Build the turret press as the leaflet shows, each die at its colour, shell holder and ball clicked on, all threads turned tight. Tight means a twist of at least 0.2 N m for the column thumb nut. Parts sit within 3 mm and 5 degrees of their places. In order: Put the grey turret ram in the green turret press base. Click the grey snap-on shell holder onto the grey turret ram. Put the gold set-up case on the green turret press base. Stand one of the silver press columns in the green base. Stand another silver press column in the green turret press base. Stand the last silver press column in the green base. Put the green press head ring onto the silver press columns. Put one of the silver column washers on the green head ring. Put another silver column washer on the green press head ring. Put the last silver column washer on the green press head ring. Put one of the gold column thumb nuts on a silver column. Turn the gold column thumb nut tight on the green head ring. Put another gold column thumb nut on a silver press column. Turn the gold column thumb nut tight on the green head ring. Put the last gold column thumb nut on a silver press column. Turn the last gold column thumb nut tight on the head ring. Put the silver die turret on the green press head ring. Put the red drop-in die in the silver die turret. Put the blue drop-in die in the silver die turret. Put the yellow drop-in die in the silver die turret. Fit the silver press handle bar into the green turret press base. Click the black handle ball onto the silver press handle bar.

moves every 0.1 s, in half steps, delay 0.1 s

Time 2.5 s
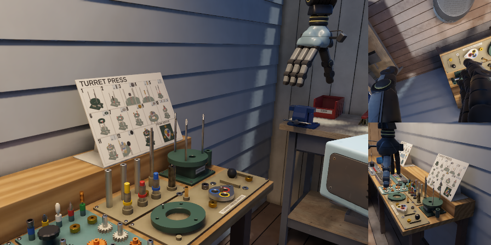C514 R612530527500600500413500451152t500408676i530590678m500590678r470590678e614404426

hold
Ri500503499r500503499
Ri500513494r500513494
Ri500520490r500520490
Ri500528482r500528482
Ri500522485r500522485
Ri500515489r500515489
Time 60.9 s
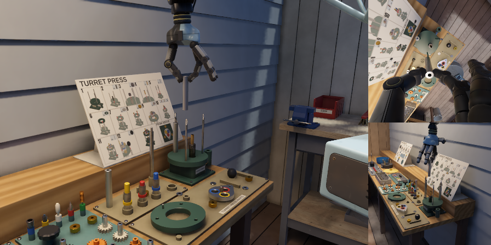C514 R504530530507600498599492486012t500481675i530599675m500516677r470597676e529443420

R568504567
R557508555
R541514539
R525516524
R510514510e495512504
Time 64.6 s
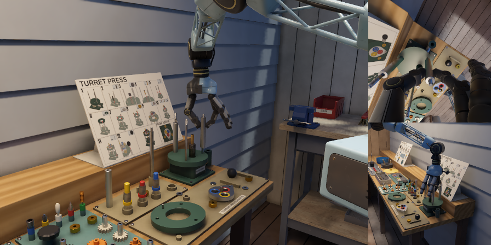C514 R520576545507600499599493485012t500481675i530599675m500516677r470597676e531467439

R500504500
hold
R500500500
hold
Rt500516494m500477490
R500498500t500506498m500492497
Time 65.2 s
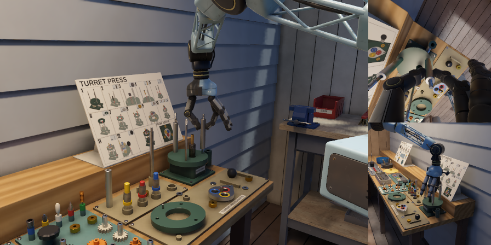C514 R520577546507600499599493485012t500481675i530599675m500516677r470597676e531468439

R500496500t500499500m500500501
Rm500501500
hold
Rt500499500m500500499
R500496500t500497500m500502499
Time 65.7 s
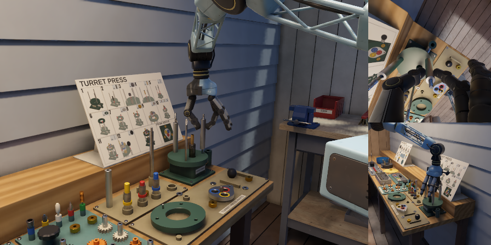C514 R520577546507600499599493485016t500479675i530599675m500518678r470597676e531467439

R502480499t500492500i500508495m500507500r500509495
R502460499t500492500i500514491m500509500r500516490
R500438500t500495500i500519487m500507500r500520487
R500426500i500516489m500503500r500516489
R499432498i500512490m500501501r500512491
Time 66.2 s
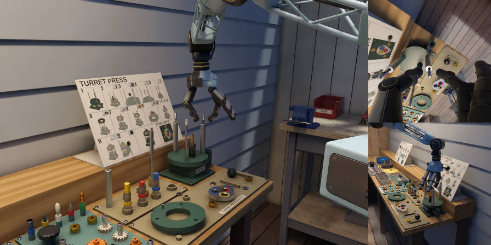C514 R520567546507600499599493485032t500471675i530614665m500526677r470613666e532463438

R496446495500498500500i500507494r500508493
R484464482500490500500i500503497r500506495
R469478468500482500500i500505496
R449486448499476498500e474480457
R437492434499470498500e468478446
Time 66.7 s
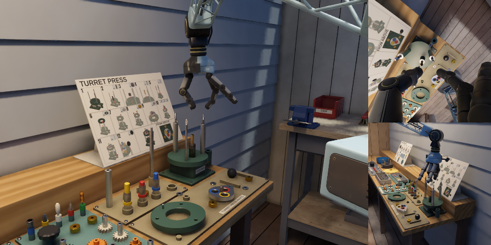C514 R515556541506600500600494494033t500471675i530622659m500527678r470625657e532455433

R427496427500464500500e469472441
R426498423500462500500e474472440
R426500423499462498500e475476442
R425504421499462498500e476480443
R425506421499462498500e479482444
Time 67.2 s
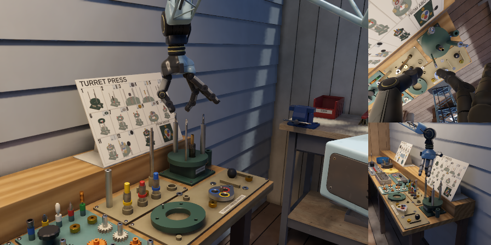C514 R498556523507600502597493524033t500471675i530625657m500527678r470625657e524448418

R425508421500462500500e480486445
R425512421500462500500
R426514423500464500500
R426516423499464498500
R426520423500462500500
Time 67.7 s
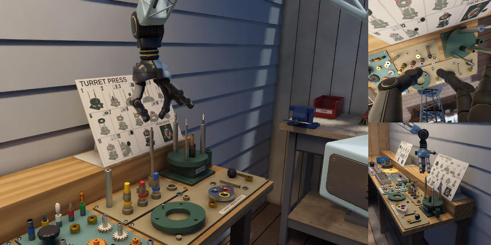C514 R475559500506600505580492559033t500471675i530625657m500527678r470625657e519444403

R425526421500462500500
R426530423500462500500
R427538424500464500500
R431546429500466500500e474522467
R442556438500470500500e474528474
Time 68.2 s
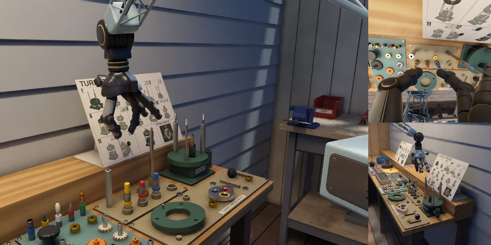C514 R455567480505600507555492583033t500471675i530625657m500527678r470625657e513445393

R453564450498476501500e475534483
R470560470498484501500e481532494
R485550486
R496532495501498502500
R500520497
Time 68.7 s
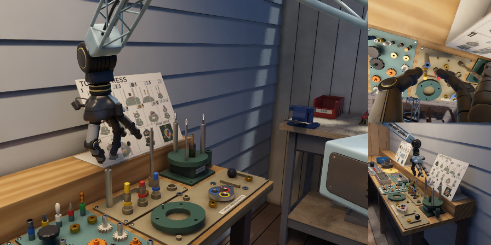C514 R446582470504600507541492591033t500471675i530625657m500527678r470625657e507454389

R500510500
R501506502
R501504502
hold
hold
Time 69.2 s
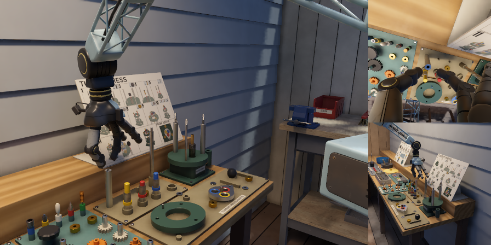C514 R446584470504600507541492591033t500471675i530625657m500527678r470625657e507455390

R500500500
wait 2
R502520499
R500538497498500501500
R500546497
R500538500
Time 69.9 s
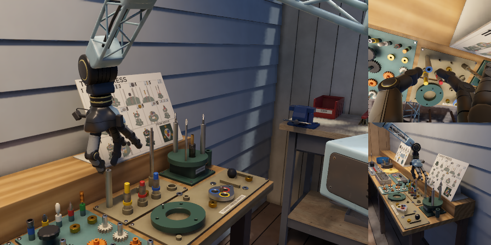C514 R446589470503600507541492591033t500471675i530625657m500527678r470625657e506457391

R502526499
R500512500
hold
hold
R503500500
hold
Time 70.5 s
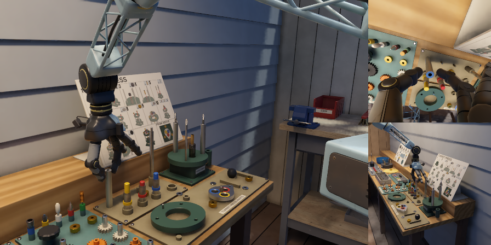C514 R446595470503600507541493591033t500471675i530625657m500527678r470625657e505461392

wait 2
Rt500502501m500496500
Rt500504501m500495500
Rm500494500
Rt500505500m500494500
Rt500506500m500494500
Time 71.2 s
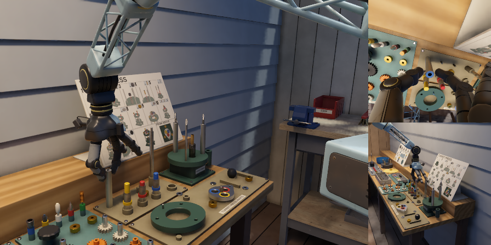C514 R446595470503600507541493591027t500473676i530625657m500524678r470625657e505461392

Rt500506500m500494500
Rt500506500m500494500
Rt500504499i500499501m500494498
Rt500512495i500496503m500481491r500494505
Rt500519491i500493506m500469484r500493506
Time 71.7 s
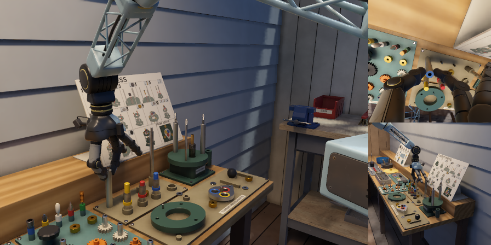C514 R446595470503600507541493591015t500479677i530625657m500518679r470625657e505461392

R500490500t500522489i500493506m500466482r500493506
R500472500t500523489i500492506m500466482r500492506
R502450503t500522490i500492506r500492506
R506428505500498500500i500492506r500492506
R516416515500494500500i500492505r500492505
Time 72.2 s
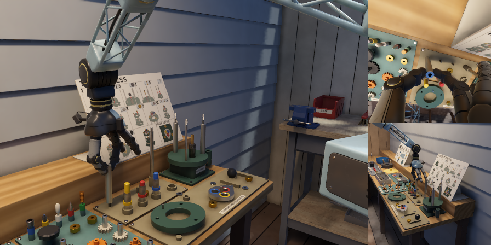C514 R446589470503600507541493591012t500481675i530614665m500516678r470614665e506457391

R531414529500486500500i500492505r500492505
R548418542499482498500i500493504r500492505
R555424552499478498500i500492504r500492505e541448522
R558430556500476500500e543452525
R562434558500476500500i500494503r500497502e544454530
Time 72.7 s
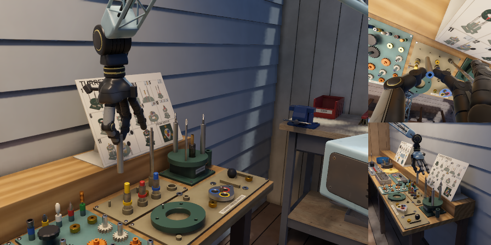C514 R455568479502600507528492596012t500481675i530603672m500516678r470603673e515442394

R564434560499474498500i500494503r500499500
R566438560499474498500
R565442562500474500500
R566444563500474500500r500498501
R569446564500472500500
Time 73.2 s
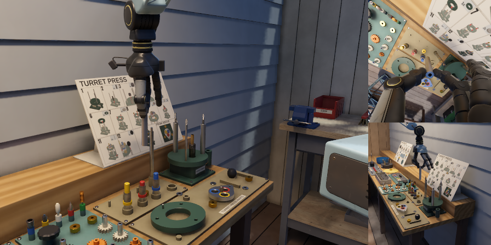C514 R472551494500600508505492600012t500481675i530595676m500516678r470599675e528430402

R570448565500472500500r500497501
R570450565499472498500
R570452565499472498500
R567458565500474500500r500499500e540488535
R564464560500476500500
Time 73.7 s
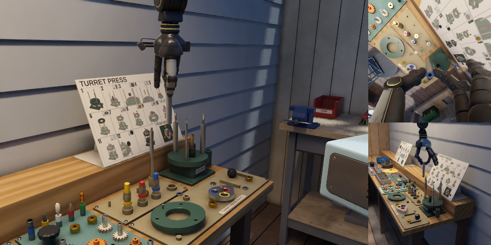C514 R491537512498600507478493597012t500481675i530595676m500516678r470596676e542423413

R554474550500478500500
R541488539500484500500
R528502524500490500500
R511510509
R500512500
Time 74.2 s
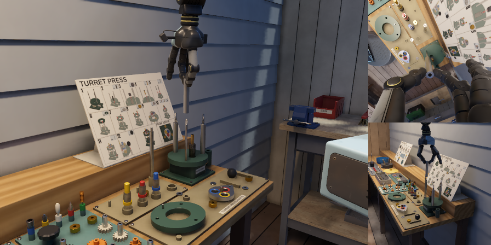C514 R504532524497600507461493592012t500481675i530595676m500516678r470595676e550422420

R499508498
R500506500
hold
hold
R500500500
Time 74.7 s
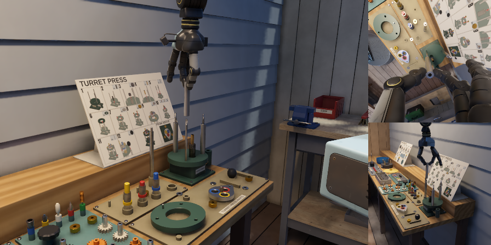C514 R504534524497600507461492592012t500481675i530595676m500516678r470595676e550423421

hold
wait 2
R502506499503498500500
R502512499
R502514499
R500514500
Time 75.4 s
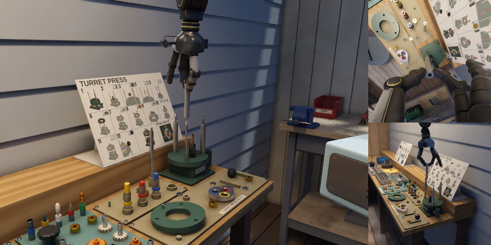C514 R504536524496600508460491591012t500481675i530595676m500516678r470595676e549423421

R500512500
R500508500
R500504500
hold
hold
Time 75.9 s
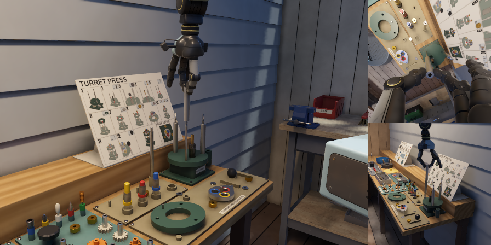C514 R504539524496600508460491591012t500481675i530595676m500516678r470595676e549424421

hold
R500512500
R500528500
R500546500
R502558499
R503574498
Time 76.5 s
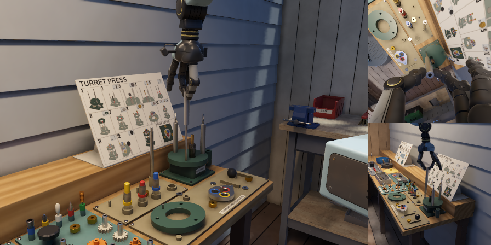C514 R503544524496600508460491591012t500481675i530595676m500516678r470595676e548426423

R501578502
R500580500e479536518
R500578500
R502572499
R502562499
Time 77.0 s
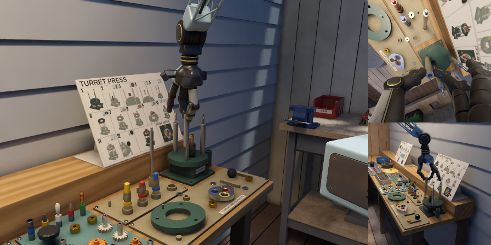C514 R504565524497600508460492591012t500481675i530595676m500516678r470595676e543435428

R500546500
R500534500
R500520500
R502510499
hold
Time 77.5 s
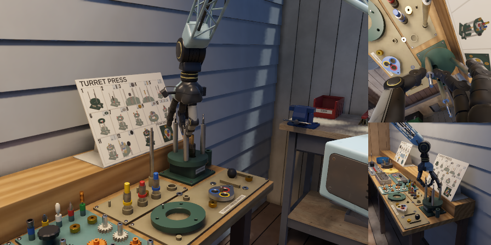C514 R504577524496600508460491591012t500481675i530595676m500516678r470595676e541440432

hold
R500500500
hold
Rt500516494m500473488
Rt500505498m500490497
Rt500499500m500500501
R500500500m500501500
hold
Rt500500499m500500499
R500498500t500497499m500502499
R500488500t500492500i500510495m500507499r500510495
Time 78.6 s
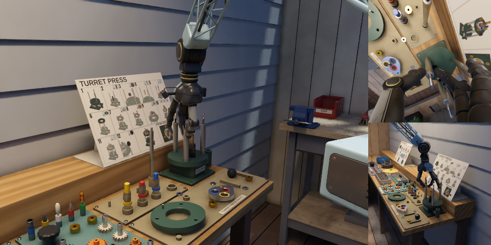C514 R504577524496600508460491591017t500479675i530595676m500519678r470595676e541440432

R500474500t500490500i500517491m500509499r500517491
R502460499t500494501i500517490m500506500r500517491
R500450500i500516489r500516489
R500444500i500513490r500514489
R500440500i500511491r500511491
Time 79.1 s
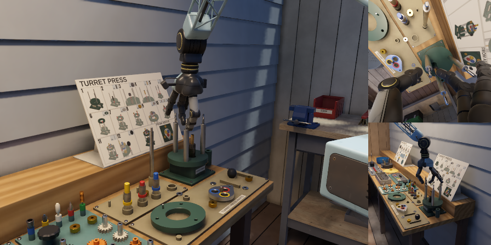C514 R504568524496600508460491591033t500471676i530615665m500527678r470615665e543436429

R500444500i500507494
R500456500i500504496r500504497
R501476502
hold
hold
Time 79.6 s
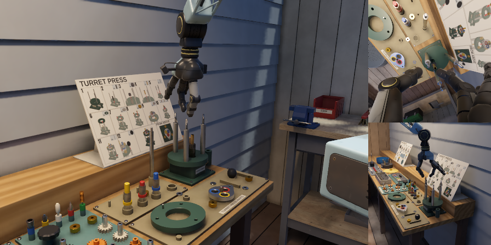C514 R504557524496600508460491591033t500471676i530624657m500527678r470625657e546431426

Ri500501500
hold
Rt500487503i500499501m500514503r500499501
Rt500456503i500496503m500534503r500497502
Rt500432495i500495503m500568495r500495503
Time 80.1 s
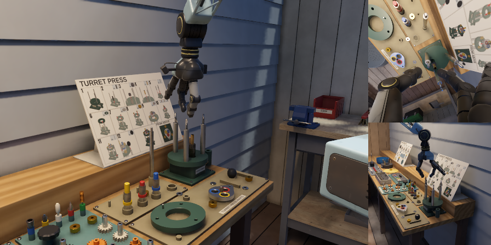C514 R504557524496600508460491591044t500466677i530624657m500533679r470625657e546431426

Rt500430484i500495502m500568487r500499500
Rt500444477m500557480r500497501
Rt500466480i500499500m500533483
Rm500517489
hold
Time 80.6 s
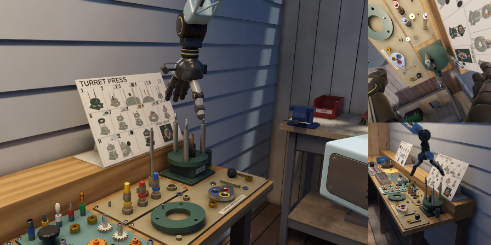C514 R504557524496600508460491591152t500386661i530618660m500615663r470619660e546431426

Rt500496497m500502498
Rt500498498
Rt500498498
R500498497t500503503i500498501m500498501r500498501
R499490486500496500500t500507506i500494503m500494503r500494503
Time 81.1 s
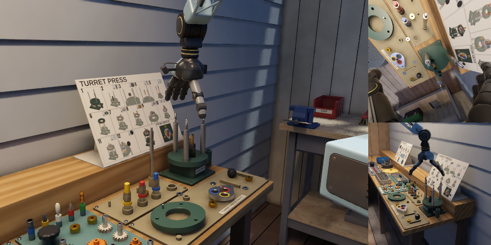C514 R504557524496600508460491591152t500381656i530619660m500618660r470618660e546431426

R498484470499490498500t500510509i500490506m500491506r500491506
R496496444496482498500t500512509i500489507m500489507r500489507
R495514422496476498500t500513509i500488508m500488508r500489507e501472467
R493532406496472498500t500511508i500489508m500490507r500492505e498474464
R493540399495470496500t500503503i500495504m500495504r500495504e499478468
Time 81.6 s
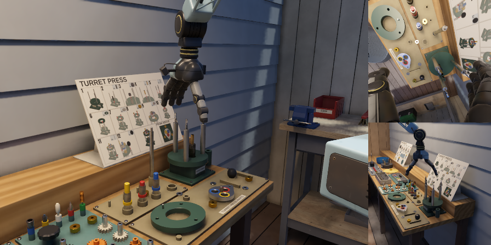C514 R503558510496600505447493585152t500395667i530605669m500605669r470605669e547425421

R496546399493470498500t500503502i500496503m500496503r500496503e497484475
R493550401493470498500t500503502i500496503m500496503r500496503e494490478
R494554403495470496500i500499500m500499500r500499500
R492558404495470496500t500505503i500499500m500499500r500499500
R493560406494472495500t500501501i500499501m500498501r500499501
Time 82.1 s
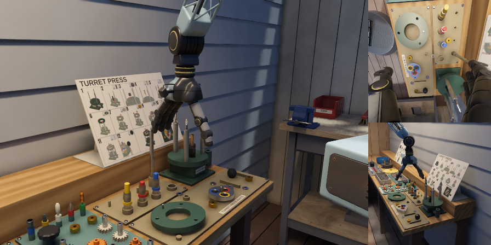C514 R501571483498600500425499566152t500399671i530599673m500599673r470600672e545421413

R494564408495472494500t500502501i500500501m500500501r500501500
R494570413496474495500t500505502i500498501m500498501r500498501
R494574418498476497500t500500499m500499501r500497502
R495576429496478498500t500498499i500499500
R496574444498482497500
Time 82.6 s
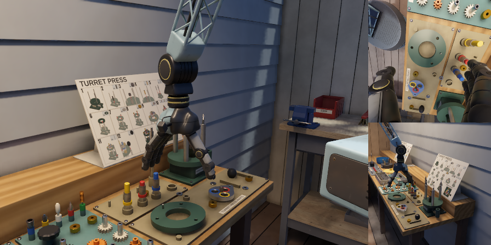C514 R499590460503600497411504546152t500403673i530597674m500598674r470598673e539425411

R498566464499490498500
R500552480500494500500
R502534493
R502520499
R500510500
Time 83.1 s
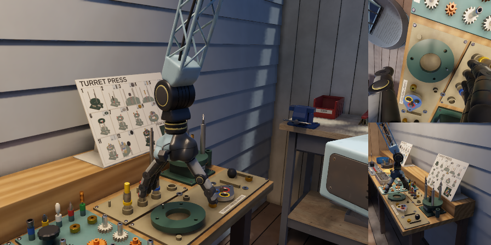C514 R499604453504600497408505539152t500400672i530597674m500598674r470597674e532433413

R500506500
R500504500
hold
hold
hold
R502514499
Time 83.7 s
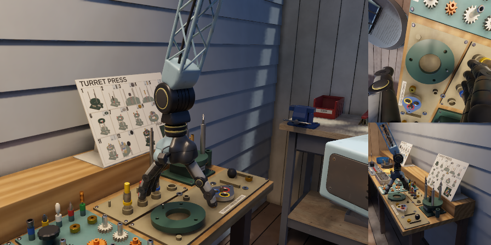C514 R498605452504600497408505539152t500400672i530597674m500598674r470597674e532435414

R502530499498500501500
R502542499
R500544500
R500538497
R500528500
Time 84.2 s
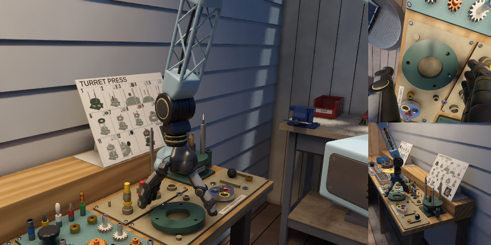C514 R499613452504600496408505539152t500400672i530597674m500598674r470597674e529440417

R501518502
R501510502
hold
hold
hold
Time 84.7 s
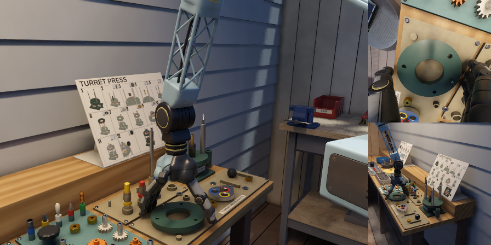C514 R498618452504600496408505539152t500400672i530597674m500598674r470597674e528444419

Rt500505502i500498501m500495502r500496502
Rt500506503i500497502m500494503r500495503
Rt500505503r500495503
Rt500502501i500497502m500497502r500495502
Rt500502502i500496503m500497502r500494502
Rt500503501i500496502m500496501r500495501
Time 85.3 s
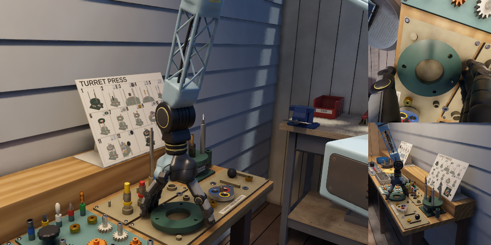C514 R498618452504600496408505539152t500405674i530594676m500592677r470591677e528444419

Rt500504502i500495502m500495501r500495501
Rt500505501i500494501m500495500r500495500
Ri500495500m500495500r500495500
Rt500501500i500495500m500501500r500496500
Rt500497499i500496499r500496499
Ri500496500r500495500
Ri500495500r500499500
Ri500495500r500501500
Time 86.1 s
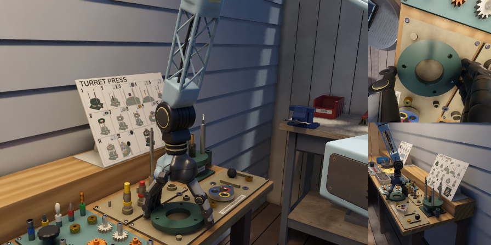C514 R498618452504600496408505539152t500407675i530582678m500589678r470581678e528444419

R502500499t500502501i500499500r500498500
Rt500511505i500496502m500495502r500493502
Rt500521507i500491503m500489504r500488503
Rt500527507i500486503m500486504r500484503
R500490500t500526507i500486503
R500474500r500484503
R500448503501502502500e512462476
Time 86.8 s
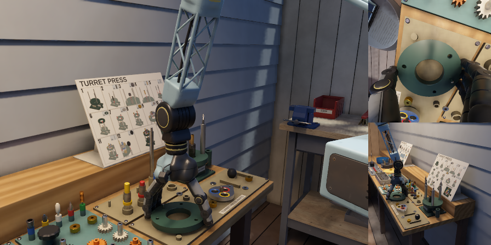C514 R499618452504600496408505539152t500411677i530580679m500586679r470580678e528443419

R499424506501506502500
R501404512500514500500
R503396525499526498500
R503396538500538500500
R502400550500550500500
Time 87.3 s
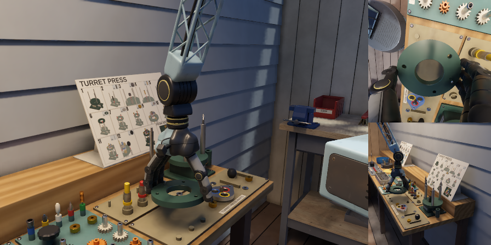C514 R499598455503600496413504549152t500411677i530580679m500586679r470580678e535430412

R504406559500560500500
R504414566500568500500
R506420572502574499500
R507426577502578499500
R505432578503580500500e490502490
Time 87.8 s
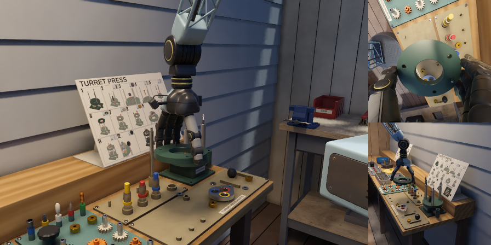C514 R500574471500600496454504589152t500411677i530580679m500586679r470580678e540421406

R505440578503580500500
R507446577502578499500
R508452579502578499500
R506456580502580499500
R505460578502580499500
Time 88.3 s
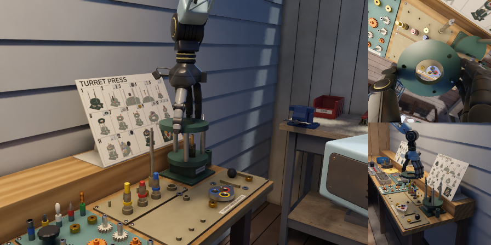C514 R502559492498600498528503596152t500411677i530580679m500586679r470580678e537424406

R504464576503580498500
R505466578503580498500e471542518
R507470577502580499500t500524507r500484503e473548524
R507476577502578499500
R506480580502578499500
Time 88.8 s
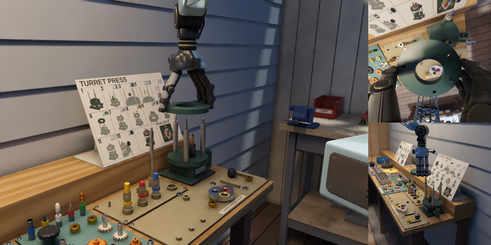C514 R503550513499600500587501550152t500411677i530580679m500586679r470580678e530434411

R506482580502580499500
R507490574502578499500
R505500568500570500500
R504510556500556500500
R505520541500540500500
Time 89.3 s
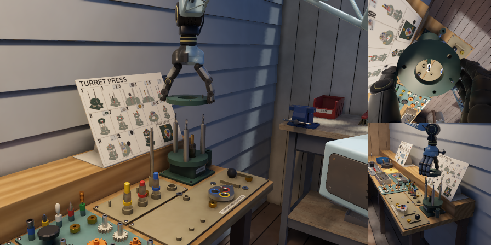C514 R505548534501600499598499480152t500411677i530579679m500586679r470580678e528450425

R504522522501524502500
R501516509
R500508500
R500504497
R502502499
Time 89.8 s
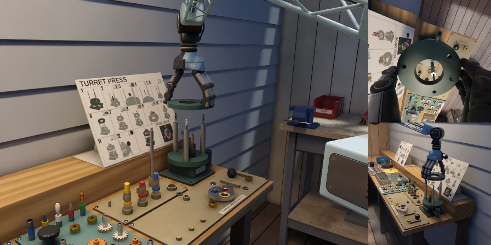C514 R505553540500600499592499460152t500410677i530579679m500586679r470580678e528457430

R502500499
hold
hold
hold
hold
hold
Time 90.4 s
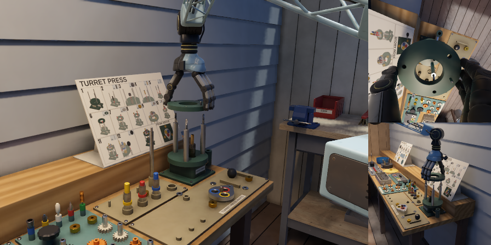C514 R505554539500600499592499460152t500410677i530579679m500586679r470580678e528457430

R502494499
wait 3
R502510499502500499500e490510497
R504524499
R503534498
R502530499t500523506m500488503
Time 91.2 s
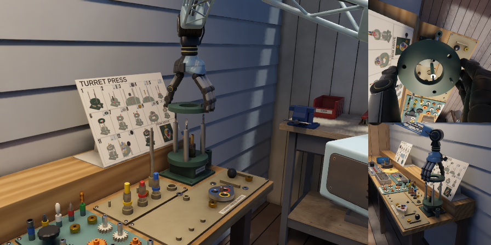C514 R506557539501600500592499460152t500410677i530579679m500586679r470580678e527459430

R502520499
R500508500
R502500499
hold
hold
